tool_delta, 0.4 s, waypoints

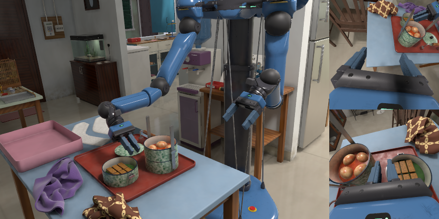R -151 491 967, 54 54 -64, -77 0 -64, 20. L 245 400 973, -68 62 -39, -50 0 87, 94. Base. Camera 598, -2 33 95, 100 6 0

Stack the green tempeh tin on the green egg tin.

R460500526500500500500 L500500500 B500500500
